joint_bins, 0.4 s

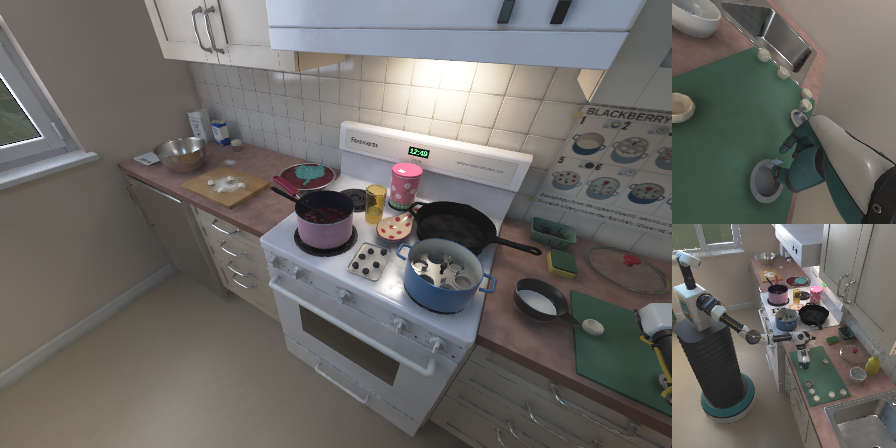R joints 24 51 50 8 -86 91, 314 -754 958, 0 0 -100, -47 -88 0, 9, tips 15 29 124, 16 64 125, 7 43 74, -10 40 66, -22 39 59. Torso joints 449. Base. Head 2 38. Camera 77 -4 1564, 79 3 -62, 3 -100 0

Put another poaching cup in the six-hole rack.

128 128 127 128 129 128 12 128 132 128 128 124 128 128 128 128 128 128 128 128 128 128 128 128 128 128 128 128
